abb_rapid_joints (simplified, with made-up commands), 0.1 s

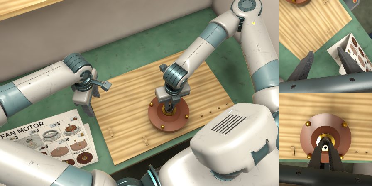R joints 95 24 -104 135 -96 79 -61, 385 -65 125, 0 0 -100, -13 -99 0, 19. L joints 129 46 -124 127 109 -72 -54, 466 234 256, 0 0 -100, -83 56 0, 72. Torso joints 760. Base. Camera 21 214 1128, 42 -16 -89, -41 -91 -3
T_ROB_R: MoveAbsJ [94.8,23.8,-103.6,135.3,-95.5,78.8,-60.8], v10, fine, tool0;
T_ROB_R: g_MoveTo 18.7;
T_ROB_L: MoveAbsJ [128.7,45.8,-124.0,127.3,109.1,-71.6,-53.6], v10, fine, tool0;
T_ROB_L: g_MoveTo 72.0;
Set_torso [760.1];
Set_base [0.0,0.0,0.0];

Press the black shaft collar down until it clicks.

T_ROB_R: MoveAbsJ [97.8,24.8,-102.0,135.8,-91.3,78.9,-61.9], v150, fine, tool0;
T_ROB_L: MoveAbsJ [128.9,45.9,-123.9,127.5,109.3,-71.8,-53.5], v20, fine, tool0;
